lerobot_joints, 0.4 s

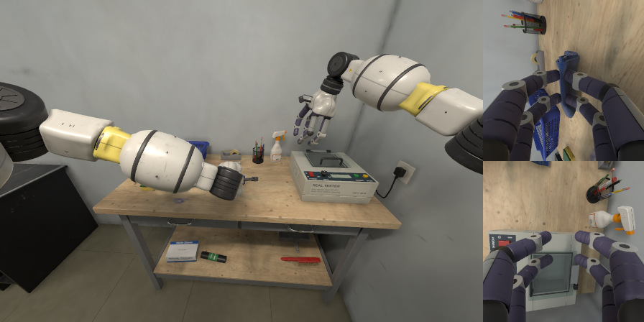R joints 109 27 -88 49 -78 92 -158, 966 -347 269, 23 21 -95, 97 0 23, 50, tips 29 -38 235, 29 37 235, -29 38 234, -29 -38 235. L joints 115 15 -119 109 -136 71 -68, 848 34 92, 85 -1 -53, -53 -1 -85, 4, tips 31 11 234, 29 -18 235, -29 -15 235, -29 14 234. Torso joints 565. Camera 162 -2 558, 88 -2 -47, -2 -100 0
{"right_j1.pos": 108.9, "right_j2.pos": 27.2, "right_j3.pos": -88.5, "right_j4.pos": 48.7, "right_j5.pos": -78.0, "right_j6.pos": 91.6, "right_j7.pos": -157.7, "right_grip.pos": 25, "right_thumb_x.pos": 29.5, "right_thumb_y.pos": -37.7, "right_thumb_z.pos": 234.8, "right_index_x.pos": 29.5, "right_index_y.pos": 37.4, "right_index_z.pos": 234.6, "right_middle_x.pos": -29.5, "right_middle_y.pos": 38.0, "right_middle_z.pos": 234.4, "right_ring_x.pos": -29.5, "right_ring_y.pos": -38.2, "right_ring_z.pos": 234.6, "left_j1.pos": 114.7, "left_j2.pos": 14.8, "left_j3.pos": -118.8, "left_j4.pos": 109.3, "left_j5.pos": -135.9, "left_j6.pos": 71.0, "left_j7.pos": -68.4, "left_grip.pos": 2, "left_thumb_x.pos": 31.0, "left_thumb_y.pos": 10.8, "left_thumb_z.pos": 233.8, "left_index_x.pos": 29.5, "left_index_y.pos": -18.5, "left_index_z.pos": 235.0, "left_middle_x.pos": -29.5, "left_middle_y.pos": -15.2, "left_middle_z.pos": 234.6, "left_ring_x.pos": -29.5, "left_ring_y.pos": 14.1, "left_ring_z.pos": 233.8, "t1.pos": 565.2}

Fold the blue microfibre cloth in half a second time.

{"right_j1.pos": 108.9, "right_j2.pos": 27.2, "right_j3.pos": -88.5, "right_j4.pos": 48.7, "right_j5.pos": -78.0, "right_j6.pos": 91.6, "right_j7.pos": -157.6, "right_grip.pos": 24, "right_thumb_x.pos": 29.5, "right_thumb_y.pos": -37.8, "right_thumb_z.pos": 234.8, "right_index_x.pos": 29.5, "right_index_y.pos": 37.2, "right_index_z.pos": 234.7, "right_middle_x.pos": -29.5, "right_middle_y.pos": 37.7, "right_middle_z.pos": 234.3, "right_ring_x.pos": -29.5, "right_ring_y.pos": -38.4, "right_ring_z.pos": 235.1, "left_j1.pos": 113.7, "left_j2.pos": 13.7, "left_j3.pos": -119.8, "left_j4.pos": 115.2, "left_j5.pos": -137.6, "left_j6.pos": 76.0, "left_j7.pos": -62.9, "left_grip.pos": 0, "left_thumb_x.pos": 29.7, "left_thumb_y.pos": -11.6, "left_thumb_z.pos": 222.7, "left_index_x.pos": 29.5, "left_index_y.pos": 16.9, "left_index_z.pos": 217.9, "left_middle_x.pos": -29.5, "left_middle_y.pos": 19.4, "left_middle_z.pos": 217.3, "left_ring_x.pos": -29.5, "left_ring_y.pos": -18.1, "left_ring_z.pos": 218.1, "t1.pos": 565.4}
